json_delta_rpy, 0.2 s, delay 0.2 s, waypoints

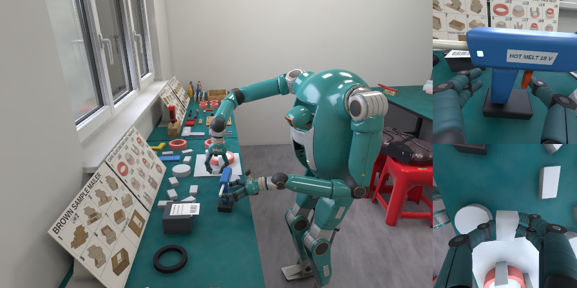R 501 -135 86, 8 4 -100, 95 -31 6, 32, tips 0 -22 146, 12 28 146, -12 26 147. L 511 63 86, 88 -40 -27, -41 -91 1, 77, tips 0 47 146, 12 -47 146, -12 -47 146. Base. Camera 805 1097 761, -22 -89 -39, -97 26 -4

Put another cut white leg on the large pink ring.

{"right": {"position": {"x": -24.3, "y": -2.0, "z": 17.9}, "rotation": {"roll": 19.0, "pitch": -7.1, "yaw": -3.2}, "grip": 0.14, "thumb": {"thumb_x": 0.0, "thumb_y": 8.9, "thumb_z": -3.1}, "index": {"index_x": 0.0, "index_y": -7.3, "index_z": -1.7}, "middle": {"middle_x": 0.0, "middle_y": -8.9, "middle_z": -2.1}}, "left": {"position": {"x": 0.4, "y": 0.6, "z": -0.3}, "rotation": {"roll": 0.4, "pitch": 0.2, "yaw": 0.2}, "grip": 0.59, "thumb": {"thumb_x": 0.0, "thumb_y": -3.0, "thumb_z": -0.2}, "index": {"index_x": 0.0, "index_y": 0.1, "index_z": 0.1}, "middle": {"middle_x": 0.0, "middle_y": 0.4, "middle_z": 0.0}}, "base": {"forward": 0.0, "left": 0.1, "turn_left": 0.0}}
